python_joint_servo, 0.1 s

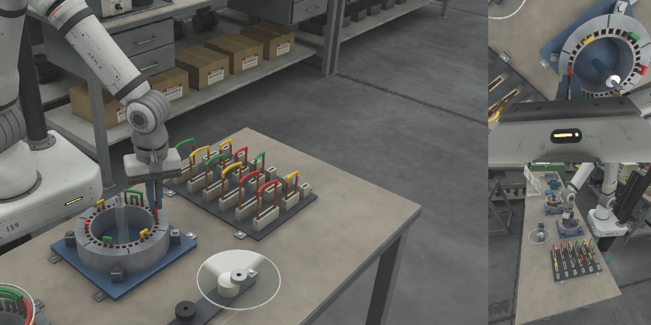R joints -26 15 123 0 42 49, 435 181 960, 0 0 -100, -41 -91 0, 4. Torso joints 485. Camera 1246 -345 1675, -60 59 -54, 68 73 3
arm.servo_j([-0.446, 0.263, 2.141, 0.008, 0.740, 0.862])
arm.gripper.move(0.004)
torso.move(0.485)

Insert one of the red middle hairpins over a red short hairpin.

arm.servo_j([-0.443, 0.269, 2.144, 0.008, 0.732, 0.859])
arm.gripper.move(0.000)
